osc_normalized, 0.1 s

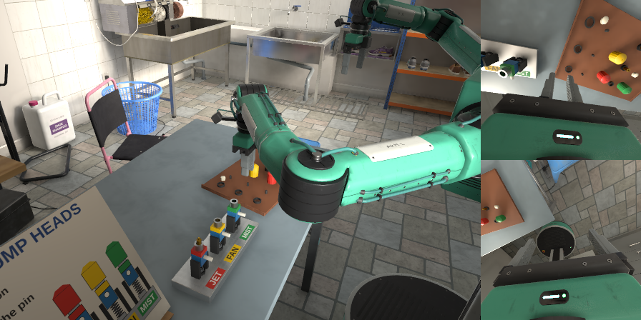R 549 -171 317, 0 0 -100, 0 -100 0, 110. L 550 404 136, 0 0 -100, 28 -96 0, 24. Camera 30 1045 642, 56 -66 -50, -75 -66 3

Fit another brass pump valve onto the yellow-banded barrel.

[0.000, 0.000, 0.000, 0.000, 0.000, 0.000, -1.00, 0.050, -0.133, -0.022, 0.004, 0.004, 0.001, 0.56]
